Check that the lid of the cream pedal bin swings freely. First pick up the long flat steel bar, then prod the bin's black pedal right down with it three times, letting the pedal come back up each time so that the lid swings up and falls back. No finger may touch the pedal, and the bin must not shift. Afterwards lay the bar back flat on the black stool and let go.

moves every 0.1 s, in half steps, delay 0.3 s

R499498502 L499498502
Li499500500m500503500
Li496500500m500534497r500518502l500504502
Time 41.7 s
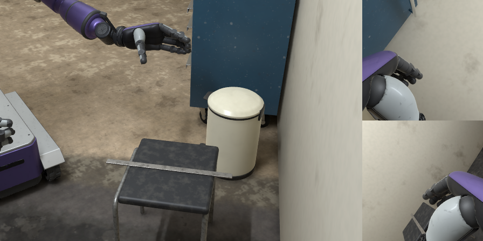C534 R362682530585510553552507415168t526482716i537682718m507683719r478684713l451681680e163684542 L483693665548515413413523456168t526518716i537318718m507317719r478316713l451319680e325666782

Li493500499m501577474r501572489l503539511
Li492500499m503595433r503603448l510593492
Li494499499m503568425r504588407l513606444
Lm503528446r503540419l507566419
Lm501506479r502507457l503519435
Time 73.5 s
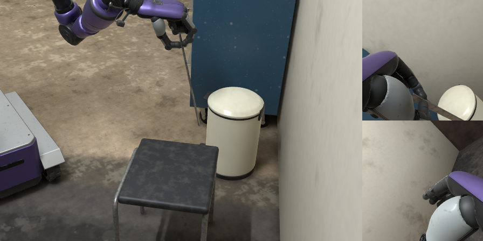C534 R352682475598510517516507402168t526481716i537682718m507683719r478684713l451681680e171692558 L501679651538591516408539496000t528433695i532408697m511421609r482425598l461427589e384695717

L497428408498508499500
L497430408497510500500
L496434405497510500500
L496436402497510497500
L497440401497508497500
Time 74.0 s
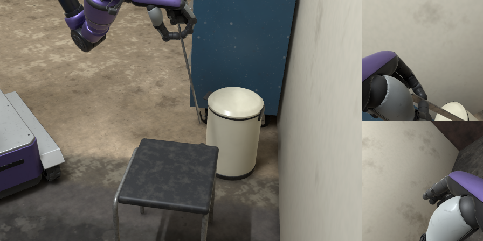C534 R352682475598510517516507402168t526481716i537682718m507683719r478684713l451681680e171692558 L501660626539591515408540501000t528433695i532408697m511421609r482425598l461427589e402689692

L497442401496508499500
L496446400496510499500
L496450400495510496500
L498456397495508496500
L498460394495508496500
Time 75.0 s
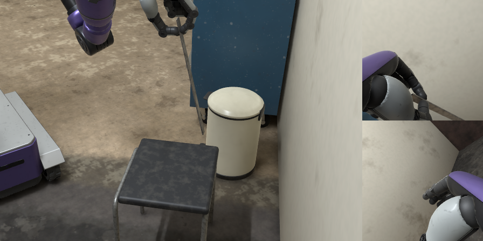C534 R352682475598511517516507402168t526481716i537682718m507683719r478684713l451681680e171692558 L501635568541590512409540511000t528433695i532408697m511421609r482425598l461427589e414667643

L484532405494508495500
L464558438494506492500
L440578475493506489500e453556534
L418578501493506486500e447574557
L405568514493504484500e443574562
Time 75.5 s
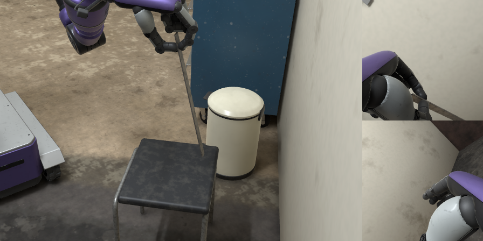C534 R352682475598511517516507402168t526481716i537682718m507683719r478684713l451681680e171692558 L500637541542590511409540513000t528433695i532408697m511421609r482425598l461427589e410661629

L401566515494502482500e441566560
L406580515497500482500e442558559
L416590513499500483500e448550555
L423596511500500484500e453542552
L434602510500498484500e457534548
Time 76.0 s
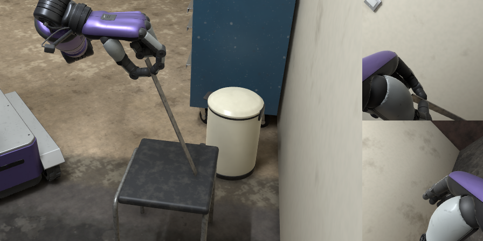C534 R352682475598510517517507402168t526481716i537682718m507683719r478684713l451681680e171692557 L476658540556583504417555513000t528433695i532408697m511421609r482425598l461427589e393682647

L443608509499498486500e461528543
L449612507500500487500e466524537
L458614506500500487500e470518529
L468618504499500489500t501485493e475512521
L475616505499502489500e477508512
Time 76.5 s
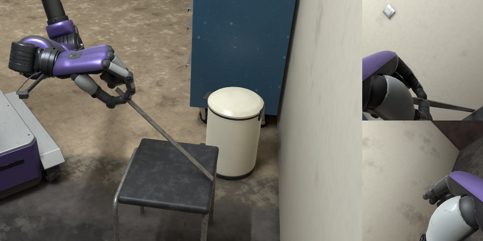C534 R352682475598510517517507402168t526481716i537682718m507683719r478684713l451681680e171692557 L458684542571570502430570510000t529433695i532408697m511421609r482425598l461427589e381692663

L481616504499502492500e479506503
L482612503501502493500e479504490
L489602501500502494500e481500482
L494590500500502497500e485498474
L500574500500502500500e488496471
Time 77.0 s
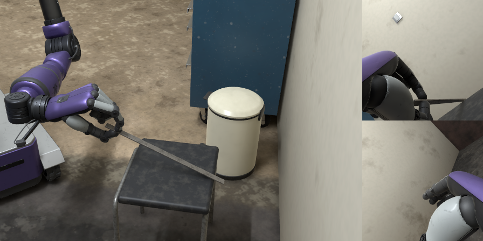C534 R352682475598511517516507402168t526481716i537682718m507683719r478684713l451681680e171692558 L451715542582557501443582508000t529435696i532408697m511421609r482425598l461427589e375695668

L500564500500502503500e489494473
L502550501500500506500t500481491i502513494
L504536501502500507500
L503524500
L500514500504502508500
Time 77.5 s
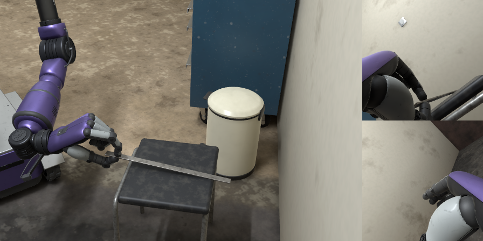C534 R352682475598511517516507402168t526481716i537682718m507683719r478684713l451681680e171692558 L450736542588547499453588507000t529437697i532407697m511421609r482425598l461427589e372694662

hold
hold
L499504502501500508500t500485492i502510496
Lt500495498i501504499
L497504503t500501500i500499500l500500501
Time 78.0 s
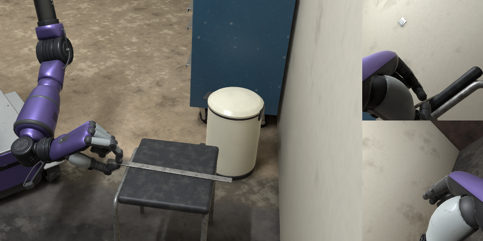C534 R352682475598510517517507402168t526481716i537682718m507683719r478684713l451681680e171692558 L451741542588547499454588508000t529438698i532407697m511421609r482425598l461427589e371693660

L495504503t500502500i500498500l500500501
L495504503t500504500i499498500l501500500
L492500504t500505500i500498499l501500500
L486498504t500510499i498488499m500502509r501504505l502503506
L476498506t500510500i498482499m500503513r500502505l501501506
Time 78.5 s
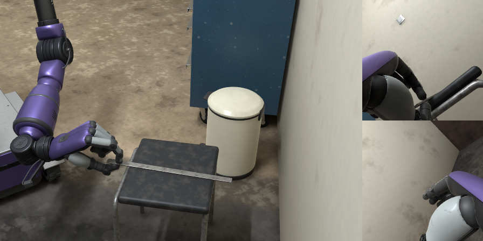C534 R352682475598510517517507402168t526481716i537682718m507683719r478684713l451681680e171692558 L450742542587549499451587507001t529439698i532403698m511421609r482425598l460427589e371694660

L464496506t500506499i498485500m499502515r500503511l501502506
L451494508t500502499i499495501m499500510r500501507l502504506
L440488512t500499498m500500507l502504506e475502495
L433482511502500501500r500500504l501501507e474504499
L433468511502498510500m500500503r500500504e471508510
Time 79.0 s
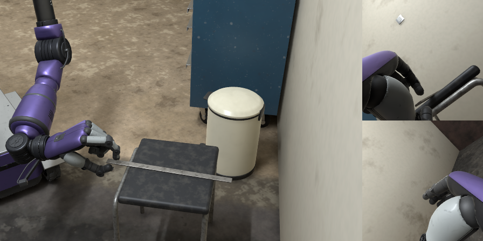C534 R352682475598510517517507402168t526481716i537682718m507683719r478684713l451681680e171692558 L443742543587550499450586508020t529450697i529385697m511424624r482428606l461429596e366695663

L436454511503498518500l501500503e471508515
L448436509505498522500r500500503e477506515
L461426506505498522500r500501503l501500501e479502506
L475430505504498517500e484500494
L485436503501498508500e492498485
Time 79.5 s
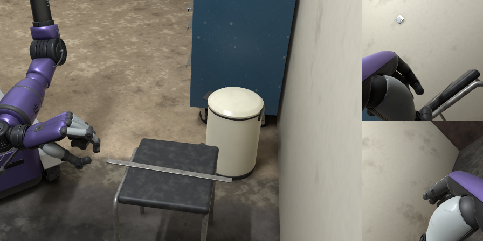C534 R352682475598510517517507402168t526481716i537682718m507683719r478684713l451681680e171692557 L425735546580559500441580510018t529449695i529386698m511424629r483429613l463432604e360698671

L493450502500498503500e497498482
L496464502500498500500e498496480
L497480500
hold
hold
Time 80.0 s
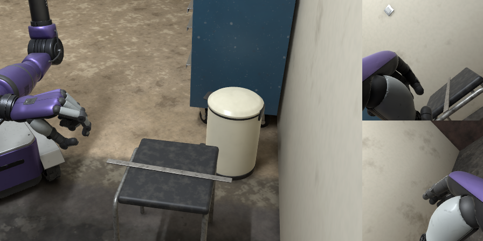C534 R352682475598510517517507402168t526481716i537682718m507683719r478684713l451681680e171692558 L419719547571571502429570512018t529449695i529386698m511424629r483430616l463432605e357699672

hold
L499496502
hold
hold
hold
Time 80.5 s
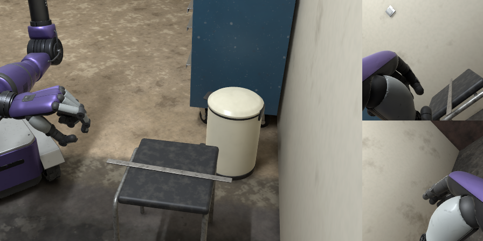C534 R352682475598510517517507402168t526481716i537682718m507683719r478684713l451681680e171692558 L419717547572570502430571511018t529449695i529386698m511424629r483430616l463432605e357699671

hold
hold
hold
hold
hold
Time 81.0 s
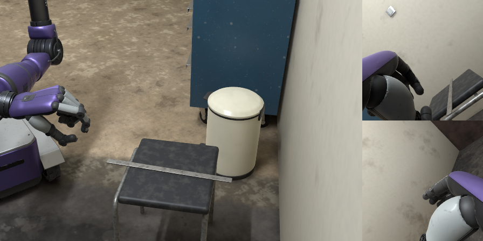C534 R352682475598510517517507402168t526481716i537682718m507683719r478684713l451681680e171692558 L419717547572570502430571511018t529449695i529386698m511424629r483430616l463432605e357699671

hold
hold
hold
hold
hold
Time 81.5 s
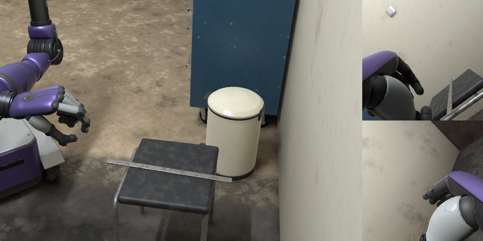C534 R352682475598510517517507402168t526481716i537682718m507683719r478684713l451681680e171692558 L419717547572570502430571511018t529449695i529386698m511424629r483430616l463432605e357699671

done
